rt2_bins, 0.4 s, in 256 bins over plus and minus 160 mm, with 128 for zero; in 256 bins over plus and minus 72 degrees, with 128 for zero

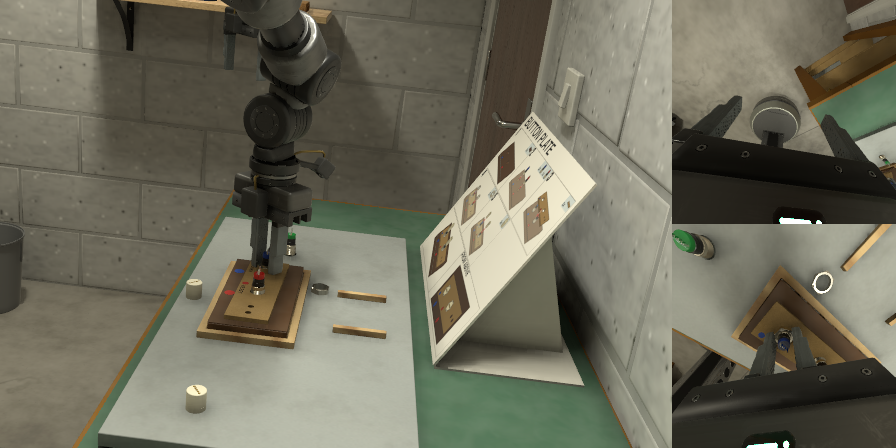R 328 -496 56, 0 -1 -100, 15 -99 1, 23. L 650 55 221, 0 0 -100, 0 -100 0, 110. Base. Camera -313 -1330 498, 64 69 -34, 76 -64 11

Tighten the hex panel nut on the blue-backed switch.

0 127 127 133 128 128 128 171 128 128 128 128 128 128 0 128 128 128
